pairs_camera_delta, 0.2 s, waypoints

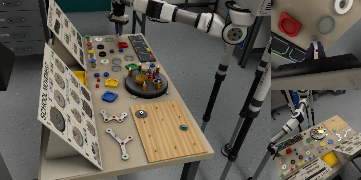R -104 -360 1552, -4 79 61, -90 -30 33, 13. Base. Camera 702, 4 -79 -61

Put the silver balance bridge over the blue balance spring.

position x=+0 y=-3 z=-2 grip=-13 | base forward=+0 left=+0 turn_left=+0.0
